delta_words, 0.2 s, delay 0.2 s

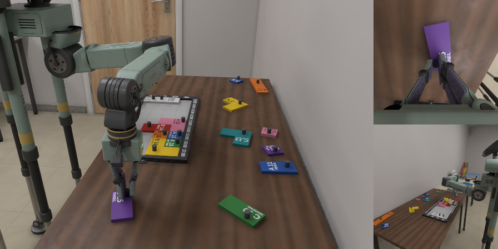R -143 484 625, -1 100 0, -100 -1 0, 12. Base. Camera 517, 0 44 90, 100 -1 0

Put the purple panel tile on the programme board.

R up 29 away 1 tipaway 0 close 12 B500500500
